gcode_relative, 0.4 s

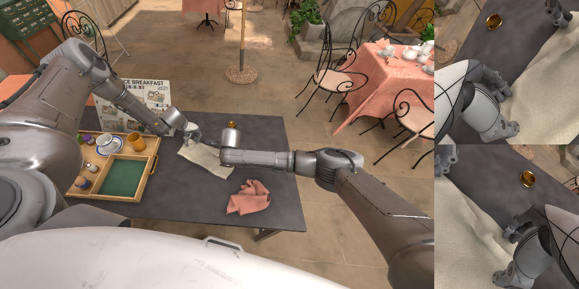R 561 82 849, -26 1 -97, 97 -3 -26, 59, tips 12 13 134, 26 88 135, 7 89 135, -11 43 71. L 607 284 848, -23 12 -97, -85 46 26, 43, tips 14 -21 134, 25 -80 135, 7 -80 135, -11 -44 71. Base. Head 14 54. Camera 127 20 1577, 56 14 -82, 25 -97 0

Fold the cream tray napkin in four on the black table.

T1 G91 G1 X0.4 Y0.6 Z-5.1 A0.0 B0.0 C0.0 S59.1
T2 G91 G1 X0.5 Y0.2 Z-3.1 A0.0 B0.0 C0.0 S42.6
